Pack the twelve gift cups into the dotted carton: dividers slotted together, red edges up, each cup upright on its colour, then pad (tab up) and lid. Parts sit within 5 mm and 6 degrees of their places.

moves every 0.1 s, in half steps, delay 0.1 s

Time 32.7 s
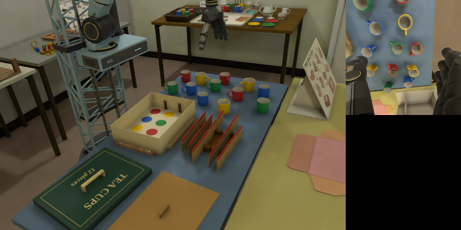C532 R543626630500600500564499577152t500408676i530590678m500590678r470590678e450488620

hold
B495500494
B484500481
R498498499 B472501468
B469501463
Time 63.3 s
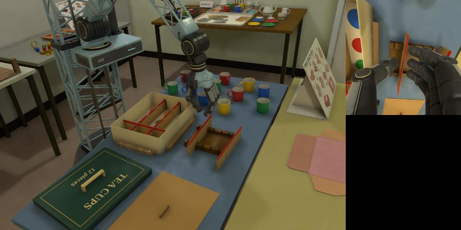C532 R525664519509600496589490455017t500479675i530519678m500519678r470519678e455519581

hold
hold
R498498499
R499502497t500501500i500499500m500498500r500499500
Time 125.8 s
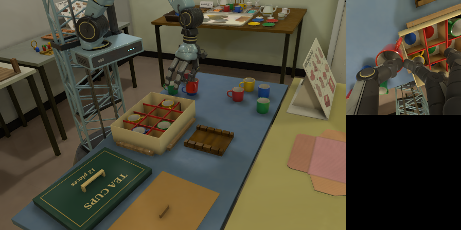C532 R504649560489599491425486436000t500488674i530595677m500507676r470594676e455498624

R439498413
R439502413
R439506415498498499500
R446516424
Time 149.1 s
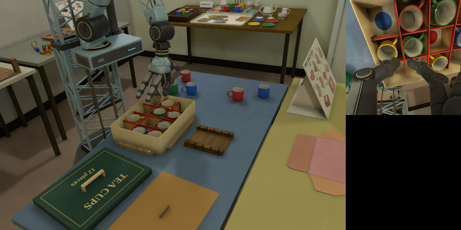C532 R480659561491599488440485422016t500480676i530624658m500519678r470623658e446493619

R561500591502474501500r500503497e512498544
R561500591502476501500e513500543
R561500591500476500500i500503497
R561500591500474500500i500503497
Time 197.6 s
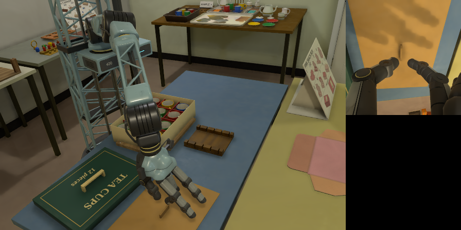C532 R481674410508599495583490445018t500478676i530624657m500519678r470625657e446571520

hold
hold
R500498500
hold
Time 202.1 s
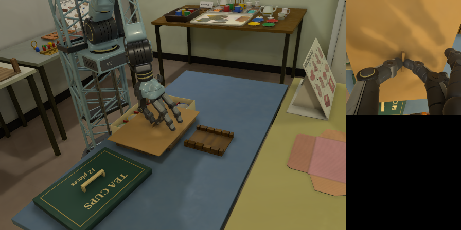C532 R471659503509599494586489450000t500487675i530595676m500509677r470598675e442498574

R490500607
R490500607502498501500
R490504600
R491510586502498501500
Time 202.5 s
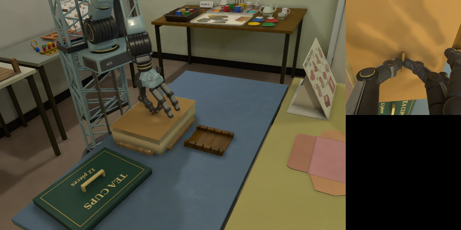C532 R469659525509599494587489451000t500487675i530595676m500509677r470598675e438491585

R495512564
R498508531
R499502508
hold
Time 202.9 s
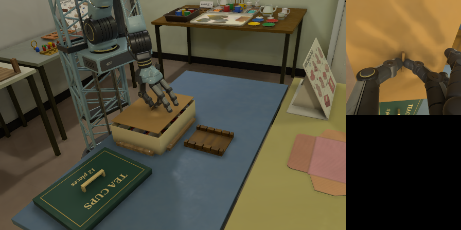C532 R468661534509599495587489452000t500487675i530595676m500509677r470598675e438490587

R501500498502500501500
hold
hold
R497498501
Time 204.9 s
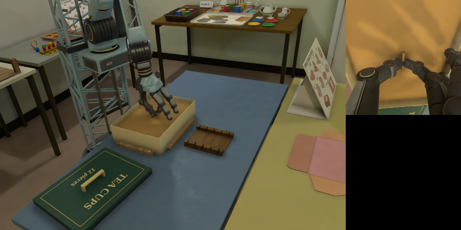C532 R467670534510599494587489453002t500486675i530595676m500511678r470598675e440495578

hold
Rt500499500m500500499
Rt500498500m500501500
Rt500494500i500507497m500506500r500506497
Rt500492501i500518490m500508500r500514491
Rt500491501i500520488m500506500r500519488
Rt500491501i500518488m500502500r500517488
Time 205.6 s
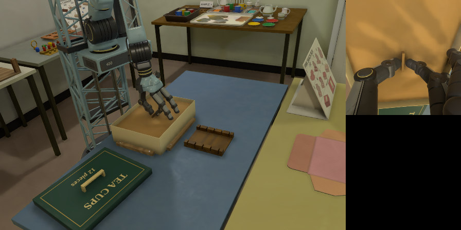C532 R468671534510599494587489453012t500482675i530606670m500518678r470607670e440495578

Ri500513491r500512491
Rt500493502i500509493
Rr500505496
Rr500503497
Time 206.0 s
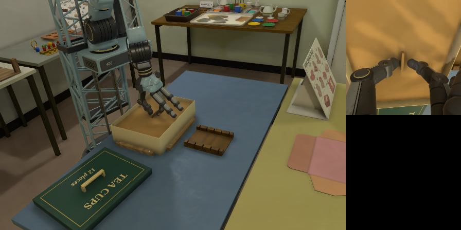C532 R468670534510599494588489453018t500477675i530623659m500519678r470622660e440495578

Rt500496502i500501499
Rt500496502i500501499r500503497
Rt500493502m500503500
R500490500t500489502m500506500
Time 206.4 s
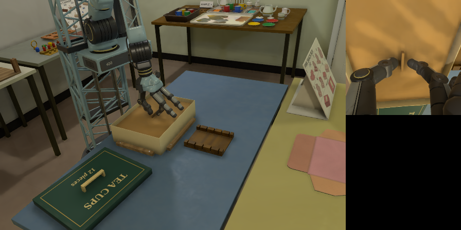C532 R468670534510599494588489453019t500477675i530624657m500519678r470622659e440495578

R498472499t500488502
R490452482500502500500t500496500
R478442459t500504499
R464456432502502501500
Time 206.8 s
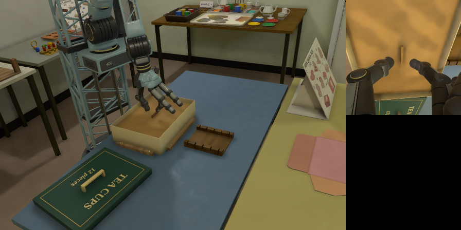C532 R465661530510599494587489452033t500468677i530624657m500524678r470622659e436491584

R453478416501504503500t500505499
R448492406501504503500e492516461
R448498406
R448498406499504502500
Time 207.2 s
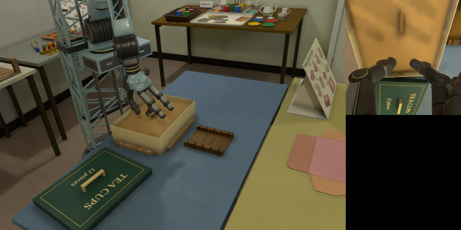C532 R455658511508600495586490450029t500473676i530625657m500524678r470622659e433493577

R448500406
R451500404499504502500
R450500406499504502500
R448500406500504500500
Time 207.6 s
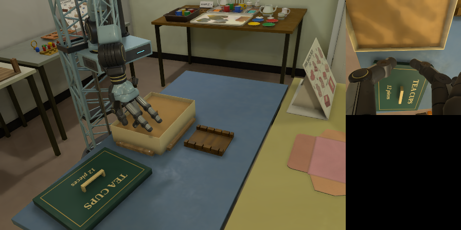C532 R444658490507600496585492448028t500473676i530625657m500524678r470622659e430499565

R448500406500504500500
R448500406499504502500e492536451
R450500406499504502500e494538451
R450498406
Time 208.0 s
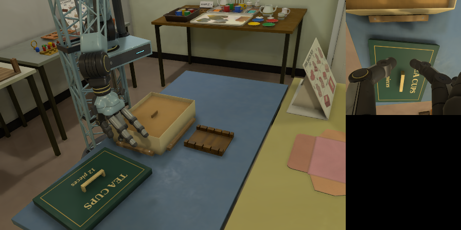C532 R433658470506600496583493445028t500473676i530625657m500524678r470622659e427507554

R448500406499504502500
R448508406
R453516410499504502500
R457530423
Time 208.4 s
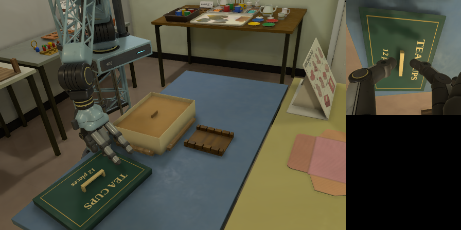C532 R422660449505600497582494443028t500473676i530625657m500524678r470622659e423518541

R467542442
R484532467497502501500
R496512488
hold
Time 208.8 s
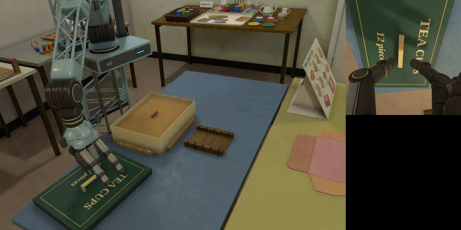C532 R418666441504600497581495442028t500473676i530625657m500524678r470622659e421526534

hold
R499518504t500501500m500499500r500502498
R498534506t500504500m500496500
R498544506501502498500t500503499i500499501m500495499
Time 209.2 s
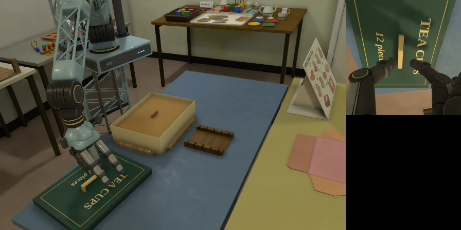C532 R417669441504600496581494442026t500474676i530625657m500523678r470622660e421527534

R501544504t500510497i500495505m500485495r500499500
R501538504t500502500i500501500m500499500r500503497
R499526502t500503499i500499500m500496499r500503497
R498514499t500509497i500498502m500488496r500502498
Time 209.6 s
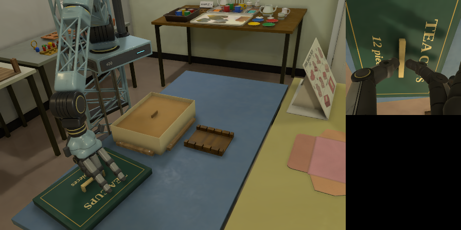C532 R418677442505600497581494441014t500479675i530623658m500516676r470619662e420531531

R498506499t500500501i500502498m500501502r500506495
R500502500m500503502
Rt500507498i500502498m500489496r500504497
Rt500516493i500497503m500475487r500497503
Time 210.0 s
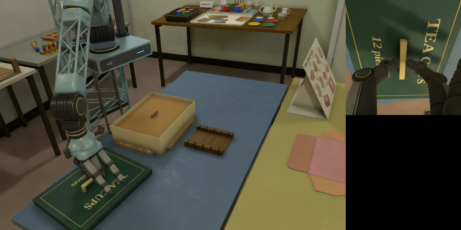C532 R417678442505600496581494441011t500480675i530621660m500514677r470623659e420531530

Rt500521491i500493506m500469484r500491507
Ri500492506m500471485r500491507
Rt500520491i500492506r500492506
R500498500i500494504r500497502
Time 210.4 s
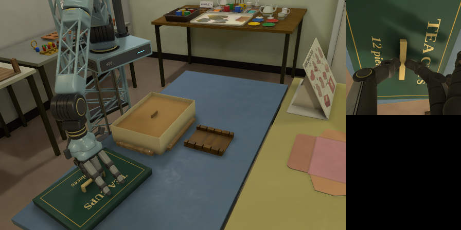C532 R417678442505600496581494441007t500482674i530613667m500513676r470610669e420531530

R500486500i500494504m500471485r500499501e506492506
R500470500e508482513
R501440503i500495503r500501499
R503416503
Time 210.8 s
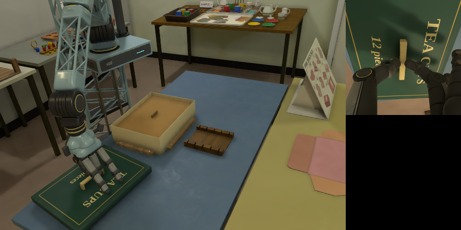C532 R417672442505600496581494441007t500482674i530606671m500513676r470608670e421528533

R507402511500498500500
R512406525i500497501r500497502
R526430552500498500500i500497501r500495503
R543460578500496500500i500497502r500496502
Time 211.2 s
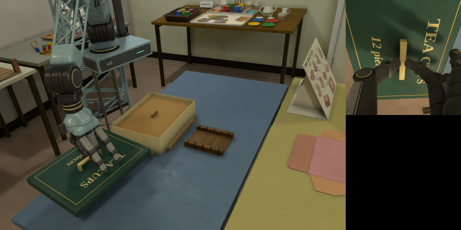C532 R420653448505600496581493442007t500482674i530602673m500513676r470605672e421515544

R552484592i500495502
R552494594502496501500i500496502r500498501
R552498594i500498501r500496502e527462556
R554500595502496501500i500497501
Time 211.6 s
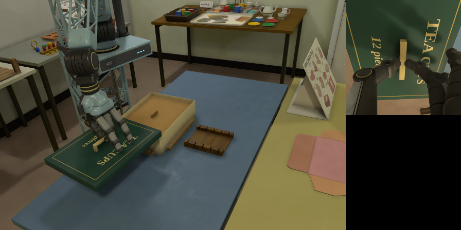C532 R431651468505600496583493445007t500482674i530598675m500513676r470602674e426504557

R554500595502496501500
R552500594502496501500r500497501
R552500594503496499500
R554500595501496498500
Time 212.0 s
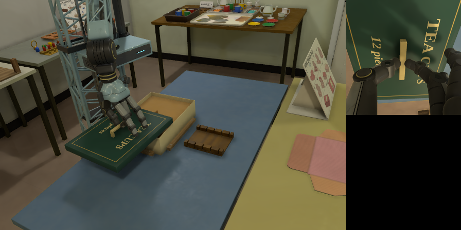C532 R443651489505600496585493447007t500482674i530595676m500513676r470597675e429496569

R552500594500496500500t500520491r500497501
R554500595502496501500
R554500595502496501500
R552500594
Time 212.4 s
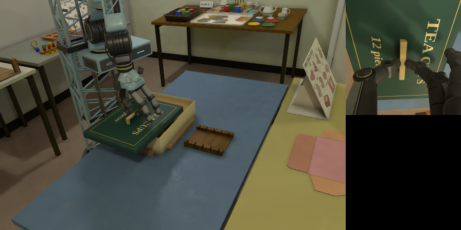C532 R454651510505600496586493450007t500482674i530595676m500513676r470595676e432491581

R552500594502496501500
R553502591e517484548
R546508582503496499500e518490540
R536512566e514494526
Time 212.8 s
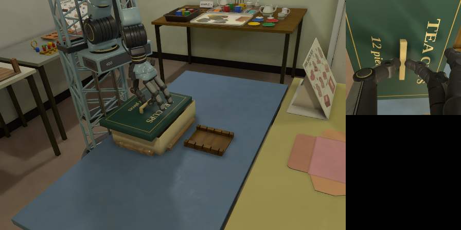C532 R465652529505600496587493452007t500482674i530595676m500513676r470595676e435487592

R519508536
hold
R500500500
hold
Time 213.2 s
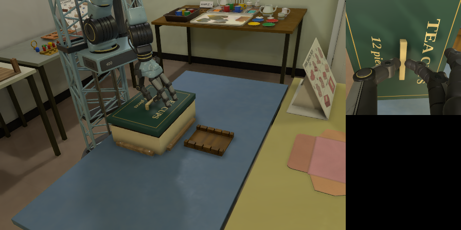C532 R468653534506600497588494452007t500482674i530595676m500513676r470595676e436487593

hold
hold
R502500494502498501500
R505502491506498500500
R505510493506500500500
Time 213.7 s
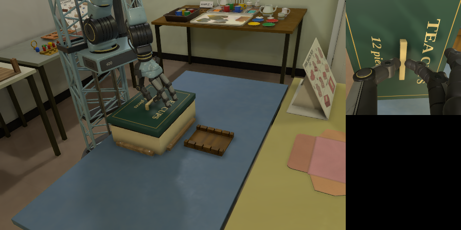C532 R468653533505600498588494453007t500482674i530595676m500513676r470595676e437488592

R501514496504500501500
R499510504
R497508509
R496514511496500499500
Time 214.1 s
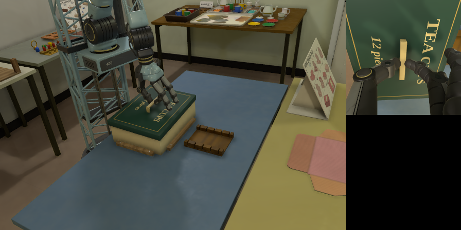C532 R468656533505600501588496453007t500482674i530595676m500513676r470595676e438489590

R497522508492500497500
R497524501493500495500
R499520497495500496500
R499518496
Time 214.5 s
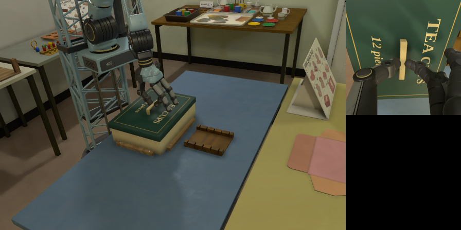C532 R468660534507600497588492453007t500482674i530595676m500513676r470595676e439490587

R502518501t500515494m500478490
R500512500t500505498m500492497
Rt500499500m500500501
Rm500501500
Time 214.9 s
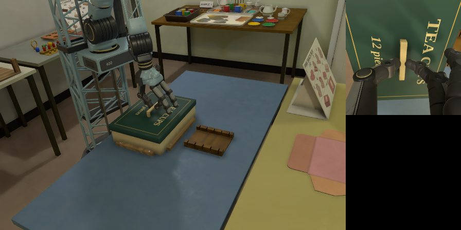C532 R468662534507600496588492453009t500482674i530595676m500514676r470595676e439491586

R500506500t500499500
Rt500499500
Rt500497500m500502500
Rt500496500m500503500
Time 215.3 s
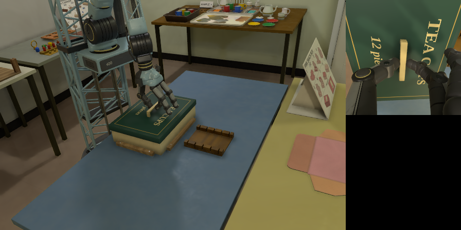C532 R468663534507600496588492453012t500480674i530595676m500515676r470595676e439491585

Rt500496500m500503500
Ri500509496m500504500r500509496
Rt500499501i500519490m500504501r500517491
Rt500499501i500522486m500504501r500517490
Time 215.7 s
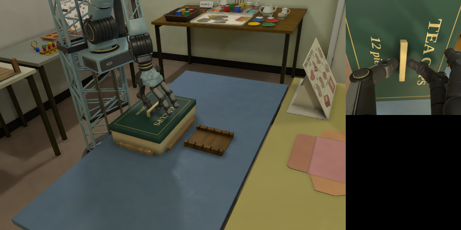C532 R468663534507600496588492453020t500476674i530600674m500519677r470599674e439491585

Rt500499501i500518487m500503501r500516489
Rt500499501i500511491m500502501r500514489
Ri500507494r500511492
R500498500t500497500i500504496m500503500r500507495
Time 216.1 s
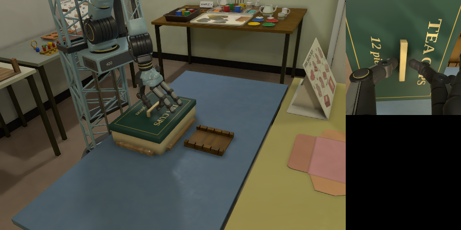C532 R468663534507600496588492453024t500475676i530621660m500523678r470619661e439491585

R500486500t500494500i500503498m500506500
R499468502t500491500m500509500
R496444505t500489500m500511500r500500499
R488426511t500488500m500511500
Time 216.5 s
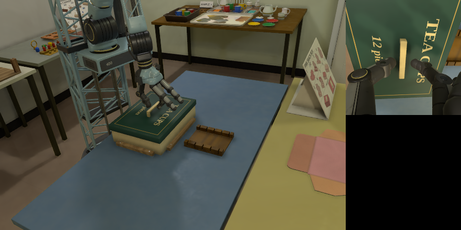C532 R468658534507600496588492453038t500469676i530625656m500530678r470623658e436488591

R471422524t500488500m500512500r500503497
R455428537t500489500m500511500
R452442540t500492500r500505496
R458458536r500505496
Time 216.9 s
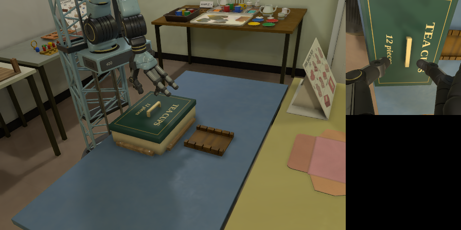C532 R461642540508600496588491453064t500456676i530624658m500543678r470622660e422480607

R476480521r500503497
Rr500500499
R500500500r500501499
Rr500503497
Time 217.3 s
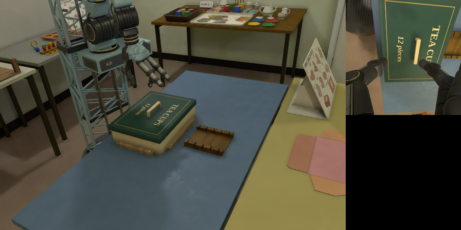C532 R456638544508600496588491453069t500453676i530624658m500545678r470622660e418478611

hold
hold
hold
hold
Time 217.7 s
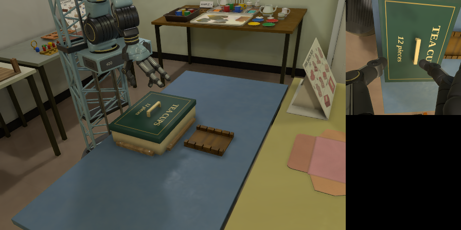C532 R456638544507600496588492453070t500453676i530624658m500545678r470622659e418478611

hold
hold
hold
hold
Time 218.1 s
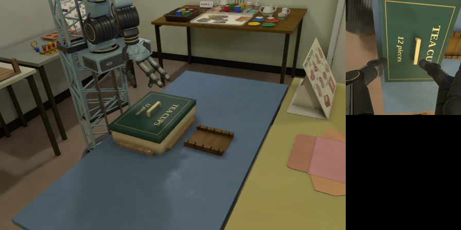C532 R456638544507600496588492453070t500453676i530624658m500545678r470622659e418478611

hold
hold
hold
hold
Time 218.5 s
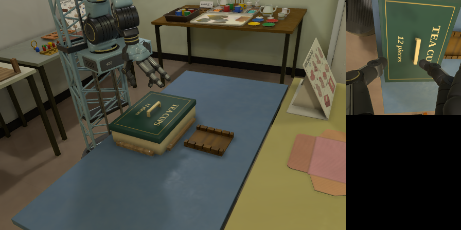C532 R456638544507600496588492453070t500453676i530624658m500545678r470622659e418478611

done
